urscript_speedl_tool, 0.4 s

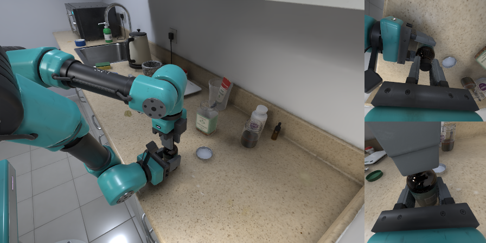R -29 470 426, 72 14 68, 69 -1 -72, 47. L -29 397 423, 1 100 0, 60 -1 80, 24. Camera 518, 1 61 80, 100 -2 0

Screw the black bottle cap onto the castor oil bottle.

speedl(in_tool([0.000, 0.000, 0.000, 0.00, 0.00, 0.00]), a=5) # right
rq_move(154) # right
speedl(in_tool([0.000, -0.002, 0.006, 0.01, -0.01, 1.31]), a=5) # left
rq_move(254) # left
